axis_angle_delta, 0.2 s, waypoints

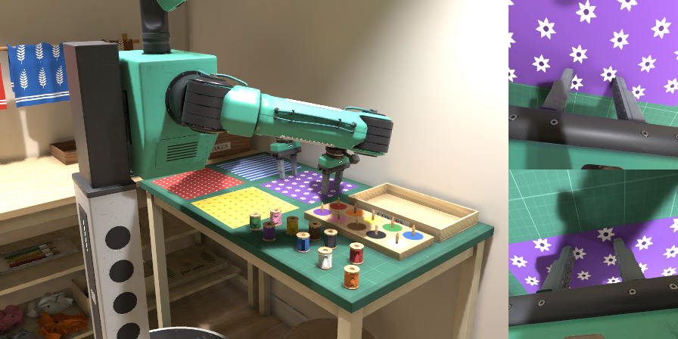R 608 -59 817, -2 12 -99, -99 -15 0, 50. L 578 146 818, 2 -15 -99, -99 -15 0, 50. Base. Camera -410 -1254 1395, 49 81 -31, 85 -52 -2

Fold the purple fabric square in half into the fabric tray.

right position: 0.0 0.0 -0.2
left position: 0.0 0.0 -0.2
base: 0.0 0.0 0.0
